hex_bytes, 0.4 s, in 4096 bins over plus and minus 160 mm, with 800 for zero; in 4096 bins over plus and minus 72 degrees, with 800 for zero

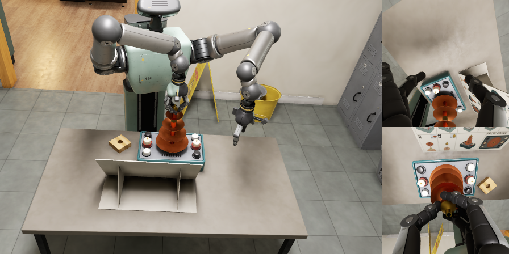R 21 941 1219, 0 100 0, -100 0 -6, 21, tips 0 -15 143, 23 0 141, 0 24 147, -23 0 141. L 304 963 1096, 0 100 0, -46 0 -89, 80, tips 0 50 145, 23 -103 129, 0 -48 146, -23 -103 129. Base. Camera 1245, 6 65 76, 100 -9 0

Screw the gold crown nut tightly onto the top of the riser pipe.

81980180A80D805A9DF2F8008008008008008008008008008008008008008008008008008005E7800800800800800800800800800800800800800800800
